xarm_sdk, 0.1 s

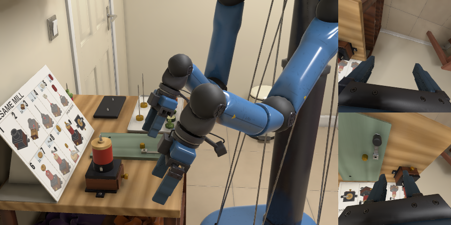R 553 -63 983, 49 -6 -87, 23 97 6, 41. L 739 262 1048, 41 -22 -88, 55 83 5, 94. Base. Camera 1151 876 1592, -52 -73 -44, -81 59 -1
right.set_servo_cartesian([553.1, -62.8, 982.8, 176.0, 29.4, 164.8])
right.set_gripper_position(366)
left.set_servo_cartesian([739.2, 261.7, 1048.3, 176.6, 27.7, 145.1])
left.set_gripper_position(850)
base.move(0.0, 0.0, 0.0)

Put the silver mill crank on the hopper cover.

right.set_servo_cartesian([512.3, -61.6, 961.8, 178.1, 29.5, 158.1])
left.set_servo_cartesian([739.2, 261.5, 1048.3, 176.6, 27.7, 145.1])
base.move(-0.1, 0.0, 0.0)
